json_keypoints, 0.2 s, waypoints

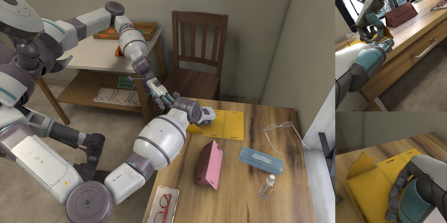R 792 14 748, -18 20 -96, 90 42 -9, 0, tips 24 48 131, 29 63 133, 9 56 79. L 588 138 726, 4 -28 -96, -81 55 -20, 35, tips 73 -128 91, 37 -177 119, 6 -190 126. Base. Camera 766 -667 1548, -12 69 -71, 99 8 -10
{"right": {"points": [813.6, -9.3, 863.3, 782.5, 9.9, 748.6, 800.5, 18.3, 746.8], "thumb": [24.3, 48.4, 131.2], "index": [28.8, 63.4, 133.0], "middle": [8.8, 55.8, 78.7]}, "left": {"points": [583.0, 171.8, 841.4, 565.8, 152.9, 721.0, 610.4, 122.8, 731.8], "thumb": [72.8, -128.2, 91.4], "index": [37.3, -177.5, 119.4], "middle": [6.2, -189.6, 125.9]}, "base": [0.0, 0.0, 0.000]}

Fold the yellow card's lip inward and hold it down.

{"right": {"points": [813.1, -8.8, 848.0, 780.1, 9.7, 733.7, 798.2, 18.0, 731.6], "thumb": [24.9, 53.6, 131.0], "index": [29.4, 60.0, 132.3], "middle": [8.8, 55.8, 79.4]}, "left": {"points": [596.8, 169.8, 835.0, 579.7, 151.0, 714.6, 624.3, 121.0, 725.4], "thumb": [72.3, -128.5, 91.3], "index": [37.3, -176.7, 119.4], "middle": [6.2, -189.7, 125.7]}}
